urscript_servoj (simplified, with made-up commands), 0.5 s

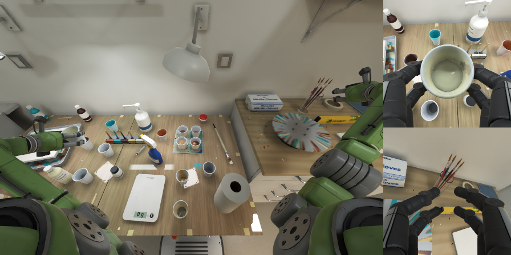R joints 50 36 63 22 46 -78 56, 626 -702 422, 79 -36 -50, -10 -88 47, 22, tips 18 -19 146, 18 19 146, -18 19 146, -18 -19 146. L joints 58 -23 96 53 78 -119 84, 457 516 305, 72 1 -70, -3 -100 -5, 46, tips 19 31 146, 18 -31 147, -18 -29 146, -18 29 147. Torso joints 657. Base. Head 0 48. Camera 112 -1 752, 67 0 -74, 0 -100 0
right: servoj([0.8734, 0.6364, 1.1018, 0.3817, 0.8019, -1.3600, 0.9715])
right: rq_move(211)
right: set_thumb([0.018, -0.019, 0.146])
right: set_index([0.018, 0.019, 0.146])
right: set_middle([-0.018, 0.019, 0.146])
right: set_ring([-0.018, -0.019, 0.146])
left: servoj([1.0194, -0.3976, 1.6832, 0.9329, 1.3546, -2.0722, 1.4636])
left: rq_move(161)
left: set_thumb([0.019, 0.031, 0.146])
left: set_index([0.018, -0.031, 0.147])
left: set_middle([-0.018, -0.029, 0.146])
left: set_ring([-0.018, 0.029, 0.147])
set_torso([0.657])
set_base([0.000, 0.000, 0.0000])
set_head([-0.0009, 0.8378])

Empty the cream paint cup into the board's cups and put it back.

right: servoj([0.8736, 0.6375, 1.1005, 0.3812, 0.8026, -1.3596, 0.9707])
right: rq_move(212)
right: set_thumb([0.018, -0.018, 0.146])
left: servoj([0.8338, -0.3960, 1.6810, 0.9415, 1.4488, -2.1526, 1.4217])
left: rq_move(190)
left: set_thumb([0.019, 0.027, 0.146])
left: set_index([0.018, -0.024, 0.145])
left: set_middle([-0.018, -0.022, 0.145])
left: set_ring([-0.018, 0.022, 0.145])
set_base([0.000, 0.000, -0.0003])
